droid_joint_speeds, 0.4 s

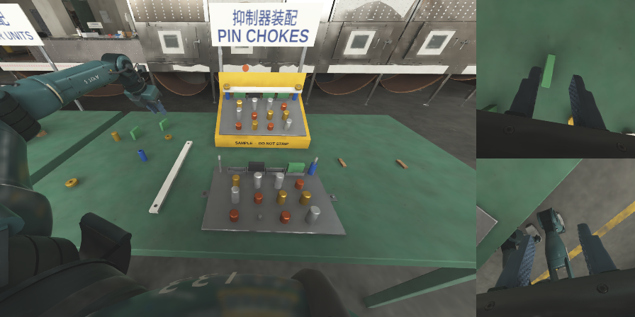R joints 134 64 -103 117 -61 105 66, 343 -277 1039, 0 0 -100, -20 -98 0, 50. L joints 111 69 -108 62 -85 66 1, 566 585 942, 48 7 -88, 15 -99 0, 34. Torso joints 280. Base. Head 23 40. Camera 108 33 1218, 71 30 -64, 39 -92 0

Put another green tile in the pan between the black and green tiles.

[0.15, 0.24, -0.08, -0.15, -0.08, 0.24, -0.12, 0.55, -0.12, -0.06, 0.00, -0.15, 0.09, -0.12, -0.11, 0.70, 0.001, 0.000, 0.000, 0.000, 0.00, 0.00]
